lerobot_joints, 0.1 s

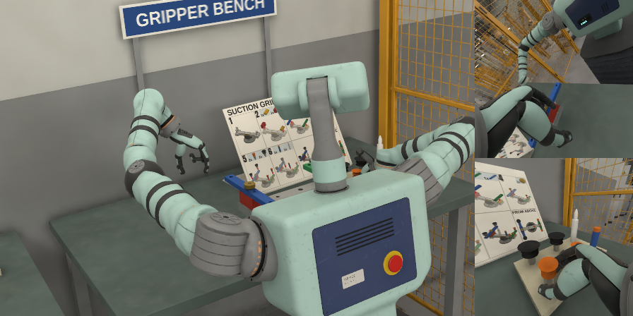R joints 66 92 -84 90 -162 28 -39, 606 -516 41, 61 35 -71, 50 -87 0, 33, tips 13 17 105, 17 62 105, 4 62 105. L joints 101 31 -49 44 162 -133 -27, 570 58 234, 0 0 -100, 51 86 0, 31, tips 13 -9 104, 13 -70 105, 6 -37 62. Torso joints 204. Base. Camera -849 682 845, 83 -44 -36, -49 -87 -7
{"right_j1.pos": 66.4, "right_j2.pos": 91.7, "right_j3.pos": -84.0, "right_j4.pos": 90.1, "right_j5.pos": -161.8, "right_j6.pos": 27.8, "right_j7.pos": -39.1, "right_grip.pos": 40, "right_thumb_x.pos": 12.8, "right_thumb_y.pos": 17.0, "right_thumb_z.pos": 104.7, "right_index_x.pos": 17.4, "right_index_y.pos": 62.3, "right_index_z.pos": 105.3, "right_middle_x.pos": 3.8, "right_middle_y.pos": 62.1, "right_middle_z.pos": 105.4, "left_j1.pos": 100.9, "left_j2.pos": 30.7, "left_j3.pos": -48.5, "left_j4.pos": 44.3, "left_j5.pos": 162.2, "left_j6.pos": -133.1, "left_j7.pos": -26.7, "left_grip.pos": 39, "left_thumb_x.pos": 13.0, "left_thumb_y.pos": -9.3, "left_thumb_z.pos": 104.1, "left_index_x.pos": 12.7, "left_index_y.pos": -69.6, "left_index_z.pos": 105.3, "left_middle_x.pos": 5.7, "left_middle_y.pos": -36.7, "left_middle_z.pos": 61.7, "t1.pos": 204.2, "forward.pos": 0.0, "left.pos": 0.0, "turn_left.pos": 0.0}

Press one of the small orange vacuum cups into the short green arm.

{"right_j1.pos": 66.4, "right_j2.pos": 91.7, "right_j3.pos": -83.9, "right_j4.pos": 90.1, "right_j5.pos": -161.8, "right_j6.pos": 27.8, "right_j7.pos": -39.0, "right_grip.pos": 27, "right_thumb_x.pos": 12.8, "right_thumb_y.pos": 22.9, "right_thumb_z.pos": 104.7, "right_index_x.pos": 17.4, "right_index_y.pos": 57.0, "right_index_z.pos": 105.3, "right_middle_x.pos": 3.8, "right_middle_y.pos": 56.9, "right_middle_z.pos": 105.4, "left_j1.pos": 100.9, "left_j2.pos": 30.7, "left_j3.pos": -48.5, "left_j4.pos": 44.3, "left_j5.pos": 162.2, "left_j6.pos": -133.1, "left_j7.pos": -26.7, "left_grip.pos": 39, "left_thumb_x.pos": 13.5, "left_thumb_y.pos": -9.1, "left_thumb_z.pos": 104.1, "left_index_x.pos": 12.8, "left_index_y.pos": -70.0, "left_index_z.pos": 105.5, "left_middle_x.pos": 5.7, "left_middle_y.pos": -36.7, "left_middle_z.pos": 61.8, "t1.pos": 204.2, "forward.pos": 0.0, "left.pos": 0.0, "turn_left.pos": 0.0}
